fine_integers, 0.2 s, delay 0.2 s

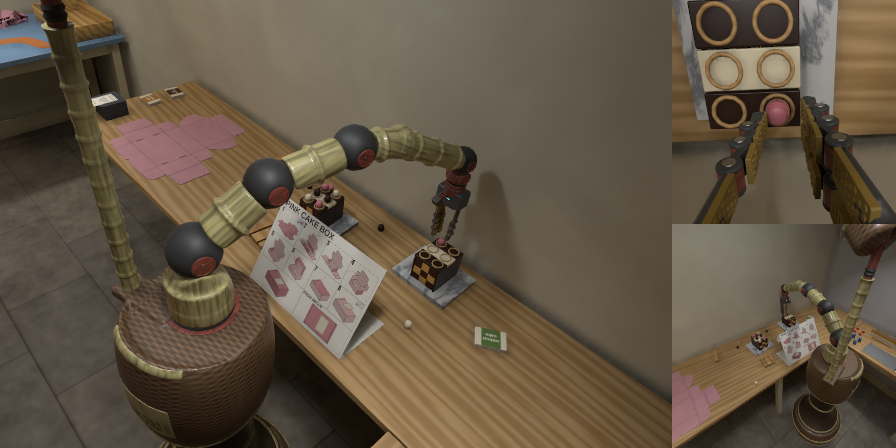R 755 -355 160, 0 0 -100, 24 97 0, 31. Base. Camera -502 -670 1222, 66 38 -65, 54 -84 7
75540,-35495,15989,-3773,-31164,6,3141,0,0,0

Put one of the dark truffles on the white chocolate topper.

76416,-26777,16406,-3758,-31133,-14,3543,-17,-2,-2
